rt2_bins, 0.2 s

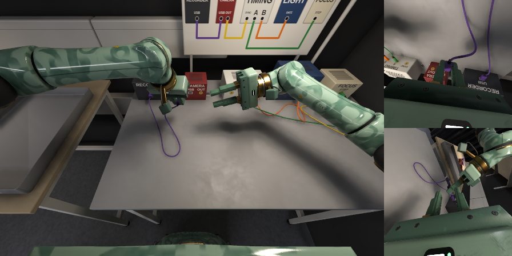R 512 -74 165, -7 95 -29, 16 30 94, 32. L 553 49 117, 38 -20 -90, 20 97 -13, 17. Base. Head 0 52. Camera 162 0 463, 61 0 -79, 0 -100 0

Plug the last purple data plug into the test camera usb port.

0 128 126 128 128 128 128 181 160 131 111 146 124 156 255 128 128 128 128 128
